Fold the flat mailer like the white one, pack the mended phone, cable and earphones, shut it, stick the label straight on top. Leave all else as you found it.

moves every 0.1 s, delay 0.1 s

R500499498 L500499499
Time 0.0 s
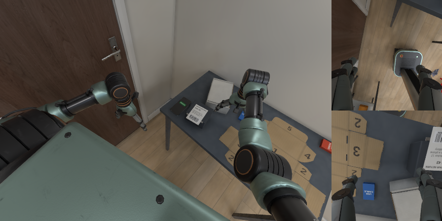C555 R582650351500600500414500551126t500425646i512574647m488574647e560595274 L460645338500600500586500449126t500575645i512426647m488426647e392594298 E530555

E490500
E464500
E431499
E404499
E397498
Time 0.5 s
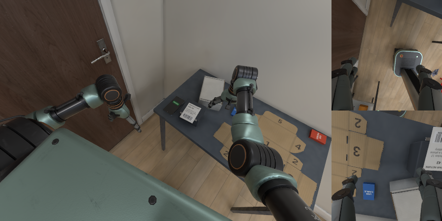C555 R569650359500600500409500541126t500425646i512574647m488574647e556595281 L449645333500600500591500459126t500575645i512426647m488426647e385595286 E524555

E411499
R501499499 E441499
hold
hold
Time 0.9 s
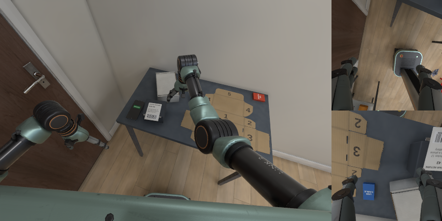C555 R518651376500600500400500504126t500425646i512574647m488574647e535595298 L416645307500600500600500496126t500575645i512426647m488426647e375595240 E502555

hold
hold
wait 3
Lt500505497i500495497m500495497
Lt500515491i500485492m500485492
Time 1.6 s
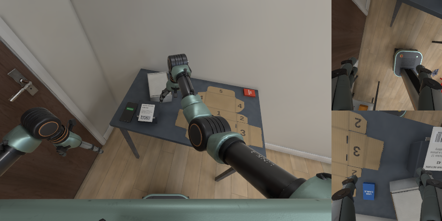C555 R512650377500600500400500500126t500425646i512574647m488574647e532595300 L413645304500600500600500500126t500575645i512426647m488426647e375595235 E500555

Lt500522484i500477486m500477486
Lt500522483i500477485m500477485
Lt500514488i500485489m500485489
hold
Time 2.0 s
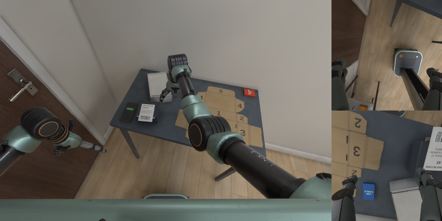C555 R512650377500600500400500500126t500425646i512574647m488574647e532595300 L413645304500600500600500500126t500596631i512405635m488405635e375595235 E500555

hold
hold
hold
Rt500494497i500506497m500506497
Rt500485491i500516492m500516492
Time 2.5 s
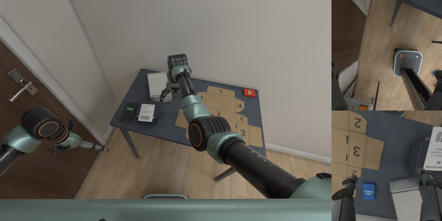C555 R512650377500600500400500500126t500425645i512574647m488574647e532595300 L413645304500600500600500500126t500602626i512398629m488398629e375595235 E500555

Rt500478484i500523486m500523486
Rt500479483i500522485m500522485
Ri500515489m500515489
hold
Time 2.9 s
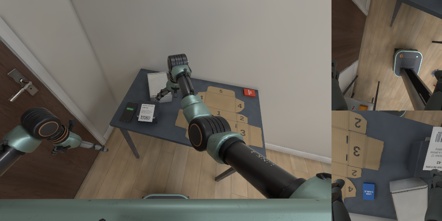C555 R512650377500600500400500500126t500402629i512597633m488597633e532595300 L413645304500600500600500500126t500602626i512398629m488398629e375595235 E500555

hold
hold
B500499500
B500494500
B500483500
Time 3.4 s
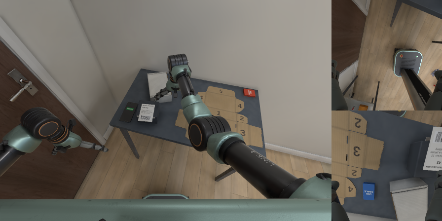C555 R512650377500600500400500500126t500398626i512602629m488602629e532595300 L413645304500600500600500500126t500602626i512398629m488398629e375595235 E500555

B499471500
B499460499
B499451499
B499442499
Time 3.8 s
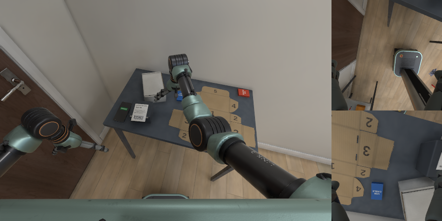C555 R513650377500600500400500500126t500398626i512602629m488602629e531595300 L414645304500600500600500500126t500602626i512398629m488398629e374595235 E500555

L501499499 B499436499
B499432499
B499430499
B498429499
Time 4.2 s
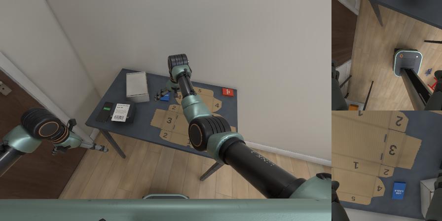C555 R512651377500600500400500500126t500398626i512602629m488602629e529595300 L414645304500600500600500500126t500602626i512398629m488398629e371595235 E500555

B498430498
B499436498
B499441499
B499450500
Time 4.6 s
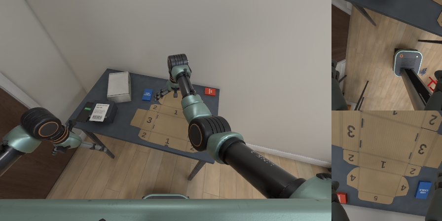C555 R512650377500600500400500500126t500398626i512602629m488602629e528595300 L413645304500600500600500500126t500602626i512398629m488398629e371595235 E500555

B499458499
B500468499
B500479499
hold
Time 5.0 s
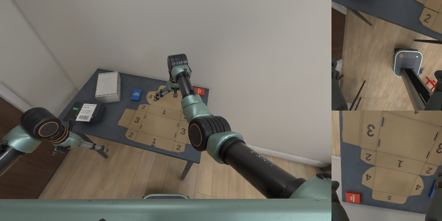C555 R512650377500600500400500500126t500398626i512602629m488602629e530595300 L413645304500600500600500500126t500602626i512398629m488398629e372595235 E500555

hold
hold
hold
hold
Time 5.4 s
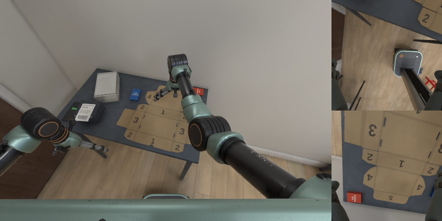C555 R512650377500600500400500500126t500398626i512602629m488602629e533595300 L414645304500600500600500500126t500602626i512398629m488398629e376595235 E500555

hold
R508501500497506506500t500504504i500495503m500495503 L500499510502500500500t500496504i500505503m500505503
R512504501496513510500t500512510i500487508m500487508 L494500523505500499500t500488510i500513508m500513508
R521508503499522507500t500512510i500488507m500488507 L490501540508500497500t500488510i500513508m500513508
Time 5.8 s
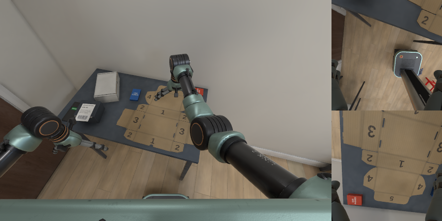C555 R513651377495600497400495506126t500400628i512599631m488599631e533595301 L413645307501600502600499500126t500600628i512401631m488401631e375596235 E500555

R526511504503528502500t500512510i500489507m500489507 L489501552510500496500t500487510i500512508m500512508
R528511503504532503500t500511508i500491506m500491506 L489501560511501496500t500488509i500511508m500511508
R529509503502533506500t500512508i500487508m500487508 L491501563511502496500t500488508i500512508m500512508
R528508502500533509500t500513507i500487508m500487508 L496501564511503496500t500487506i500513507m500513507
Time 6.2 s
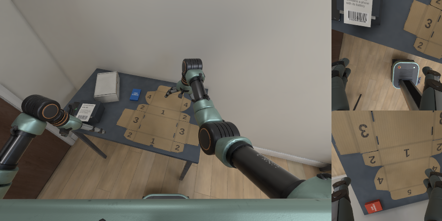C555 R523655379489599504411488544126t500415640i512585640m488585640e541601298 L408646329507599515600494499126t500584640i512416641m488416641e383605243 E500555

R527506502500534510500t500511504i500488505m500488505 L501501564511505496500t500488504i500514505m500514505
R524505499499534511500t500509502i500488503m500488503 L508502564510507496500i500513502m500513502
R520503499498533512500i500490501m500490501 L515503561509509496500i500512501m500512501
R515501498498532513500i500487500m500487500 L524503558508511497500t500498500i500511500m500511500
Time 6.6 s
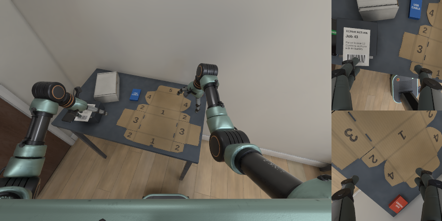C555 R533658380478597511443478580123t500429646i512569647m488569647e550607294 L409647355515595526599487490120t500571646i512433647m488433647e397613260 E500555

R512499497497531513500t500503500i500488500m500488500 L532504554507513497500t500496500i500511500m500511500
R508497495496531515500t500509500i500489500m500489500 L542503550506516498500t500490500i500511500m500511500
R503495495495530516500t500510500i500488500m500488500 L548503544504517498500t500489500i500511500m500511500
R498493493494530518500t500510500i500488500m500488500 L554502538504519499500t500490500i500511500m500511500
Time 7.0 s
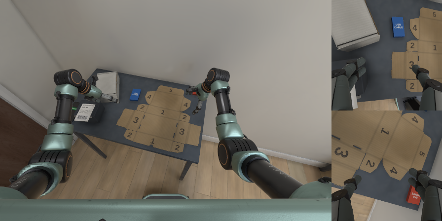C555 R537658379466592519488476596102t500436646i512555647m488555647e557612289 L424649377525592530594484469099t500563646i512447647m488447647e413613279 E500555

R494490493493528519500t500508500i500488500m500488500 L556501530503519500500t500492500i500511500m500511500
R490489491491527520500t500508500i500489500m500489500 L560500524503520500500t500492500i500512500m500512500
R487487490490526521500t500509500i500495500m500495500 L562498520503521500500t500491500i500512500m500512500
R486485489489525522500t500510500i500496500m500496500 L563497515503521501500t500490500i500512500m500512500
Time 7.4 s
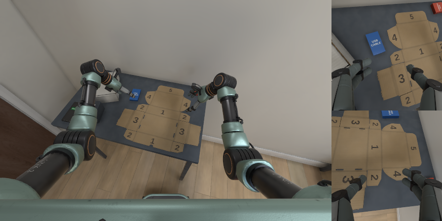C555 R533654376451583525531490594077t500447646i512541647m488541647e561617283 L447650389534591525581485444075t500552646i512460647m488460647e430607294 E500555

R485484488488523521500t500510500 L561495510503521502500t500490500i500512500m500512500
R487487490490517517500t500505500i500499500m500499500 L549495505502517502500t500490500i500512500m500512500
R490490492493512513500t500505499i500493499m500493499 L534496503502512501500t500490500i500506500m500506500
R494494496496506507500t500502500i500499500m500499500 L517498501501506500500t500488500i500504500m500504500
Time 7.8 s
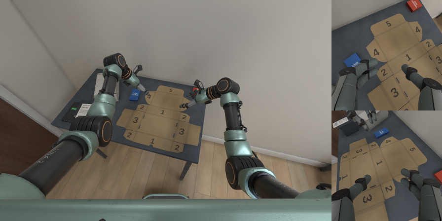C555 R527648372438573530556514581065t500456646i512539647m488539647e562620277 L469649394537591518564489424049t500540646i512474647m488474647e443599303 E500555

Rt500507499i500495499m500495499 Lt500488500
Rt500503500i500502500m500502500 Lt500498499i500502499m500502499
L499499498t500492498i500507498m500507498
Lt500495500i500501500m500501500
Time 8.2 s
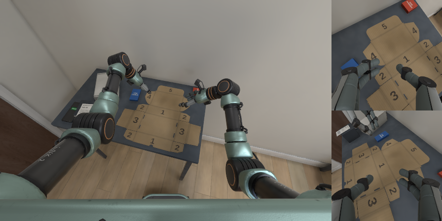C555 R526647372436571530559519579057t500462645i512536646m488536646e563621276 L472649394538591517561489421036t500530646i512477646m488477646e446597304 E500555

Lt500492498i500504499m500504499
Lt500485495i500509497m500509497
Lt500500501i500498501m500498501
R500499498 L499498498t500504502
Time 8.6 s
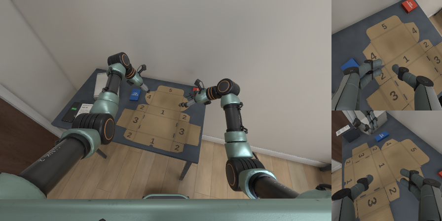C555 R526647372436571530558519579059t500461645i512537646m488537646e563621276 L472649394538591517561489422016t500517642i512484644m488484644e446597304 E500555

R499498498 L498498498i500493502m500493502
hold
L499498498
hold
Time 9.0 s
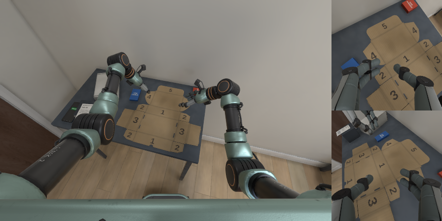C555 R526647372436571530558519579059t500461645i512537646m488537646e563621276 L472649394538591517561489422029t500524645i512477647m488477647e446597304 E500555

hold
R500501499 L500501499
R500507499e500508501 L500507499e500505502
R500516499e500517501 L500516499e500515502
R500524499e500524500 L500524498e500521502
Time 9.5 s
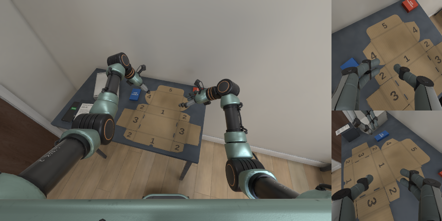C555 R526648372436571530558518579059t500461645i512537646m488537646e563620276 L472649394538591517561489422030t500524645i512477647m488477647e446596304 E500555

R500527499e500523500 L500526499e500520502
R500526499e500522500 L500525499e500520502
R500522499e500522501 L500522498e500520502
R500518499e500521502 L500518498e500520502
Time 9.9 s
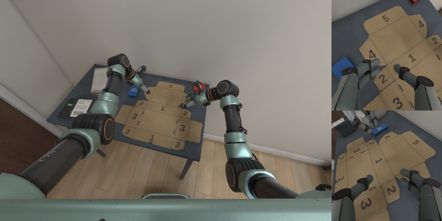C555 R526649372436571530558519579059t500461645i512537646m488537646e563621275 L472650394538591517561489422030t500524645i512477647m488477647e446597304 E500555

R500512499e500519502 L500512499e500518502
hold
hold
hold
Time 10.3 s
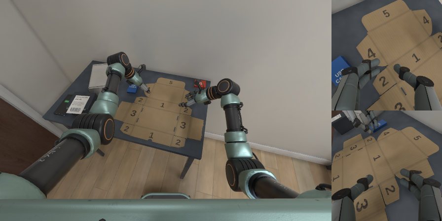C555 R526647372436571531559519579059t500461645i512537646m488537646e563621275 L472648394538591517561489422030t500524645i512477647m488477647e446597303 E500555

hold
hold
R499510499 L499509498
R499519499 L499519497
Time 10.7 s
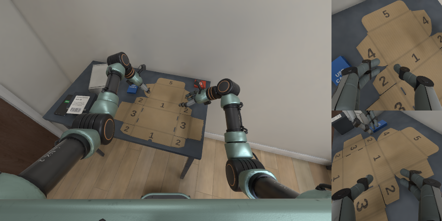C555 R526647372436571531558518579059t500461645i512537646m488537646e563621276 L472649394538591517561489422030t500524645i512477647m488477647e446597304 E500555

R499523498 L499524497
R499519499 L500520498
R500515498 L500515498
R500511498 L499511498
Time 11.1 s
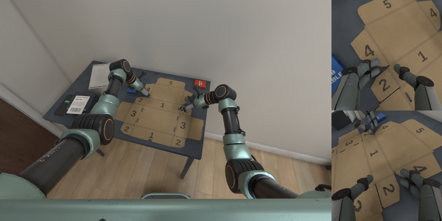C555 R526656372436571530558519579059t500461645i512537646m488537646e562622274 L472658393538591517561489422030t500524645i512477647m488477647e445597304 E500555

R499506494 L498505494
R497503489 L497503488
R495503484 L496502483
R494503481m500500501 L495502480
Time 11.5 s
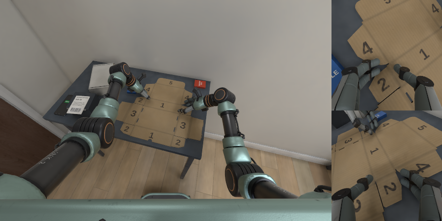C555 R525658370436571531558518579060t500461645i512537646m488539646e562623273 L471659391538591518561490421029t500524645i512477647m488478646e445600302 E500555

R494503480m500499501 L494502479m500499501
R494503479 L494502479
R494503478 L494502479
R495503479m500496500 L495503480
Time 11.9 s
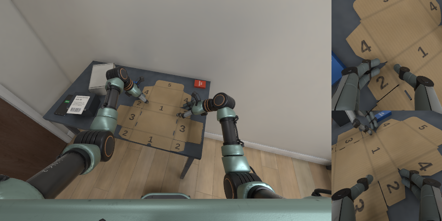C555 R523658363437571532559517579061t500461645i512537646m488541647e560625266 L469659384538591518561490421030t500524645i512477647m488477646e444608295 E500555

R495503482 L495503482
R496503485m500495500 L496503484
R497503490 L497503489
Rm500495501
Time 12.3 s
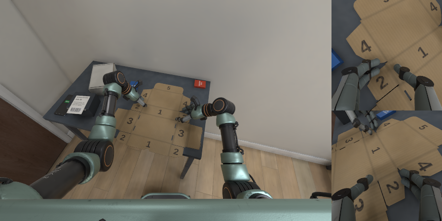C555 R521658357437571532559517579060t500461645i512537646m488540646e559627260 L467659379538591518561490421030t500524645i512477647m488477647e444613289 E500555

R499503497
hold
R499502497m500495500 L499501497
R499497498 L499494497500501500500
R499490500499499501500m500495500 L498486496502502499500
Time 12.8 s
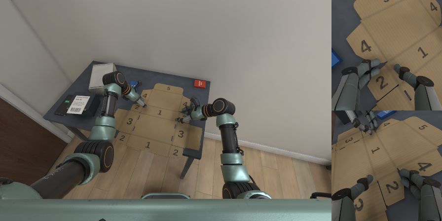C555 R521658356437571531559517579059t500461645i512537646m488538647e558627259 L467659378538591518561490421030t500524645i512477647m488477647e443613288 E500555

R499483504501497501500 L495479488509506498500
R500480507504493502500m500502500 L491479477516511497500
R499486510506488502500 L487485467522515497500
R498493514509483502500 L484490461526518496500
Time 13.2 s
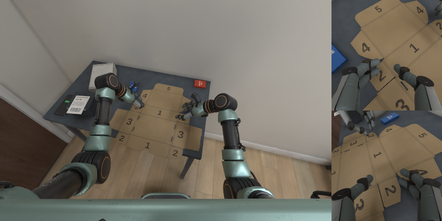C555 R521652358433569529553516584058t500461645i512537646m488535647e559627262 L465652372543586527552501414030t500524645i512477647m488476647e441618281 E500555

R497499516510481503500m500502500 L484494458527520496500
R497500517510481503500 L484495458528520496500
R497500516509482503500 L484494459528520495500
R497499516510481502500 L484495459528520495500
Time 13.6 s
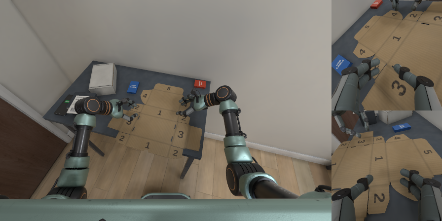C555 R520651365424563519528505596059t500461645i512537646m488537647e563622273 L459649356557569544528534410030t500524645i512477647m488476647e425627256 E500555

R497499515510482502500 L484498460528519495500
R497499514510482502500 L484501461528519495500
R498500511507486502500 L485503464526518495500
R499499508505490501500 L485505466525517496500
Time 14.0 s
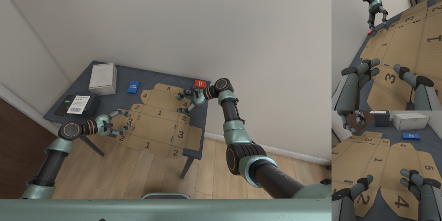C555 R518651371419558507503493600059t500461645i512537646m488538647e564615286 L453648340574547549509565425030t500524645i512477647m488476647e403620234 E500555

R500499504503495500500 L486506467525517496500
R500499501502498500500 L486505466526518496500
L486505465526518496500
L486505464527518496500
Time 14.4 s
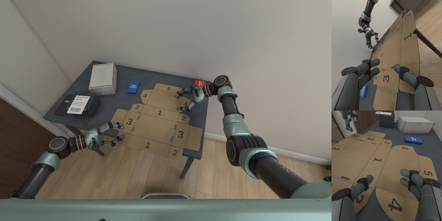C555 R518651373418558503496489599059t500461645i512537646m488538647e564611292 L447650326587526542497587451030t500524645i512477647m488476647e394613226 E500555

L489510469525516496500
L494517478519513497500
L501523488512508498500
L509525496
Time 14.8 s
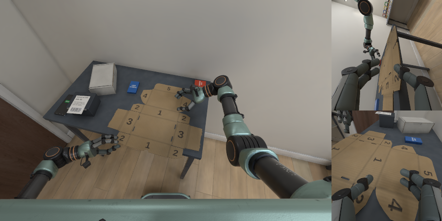C555 R518651373418558503496489599059t500461645i512537646m488538647e564611292 L443655315595510529495598481030t500524645i512477647m488476647e395614226 E500555

L516520502
L522513505
L525506506
L525504506
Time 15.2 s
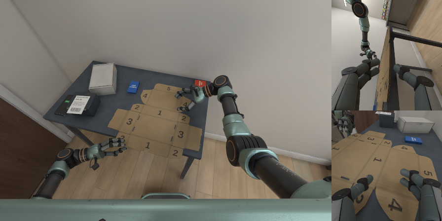C555 R518651373418558503496489599059t500461645i512537646m488538647e563611292 L450663316596509528496598483030t500524645i512477647m488476647e403620230 E500555

L523502506
L518501505
L511501502
L505500500
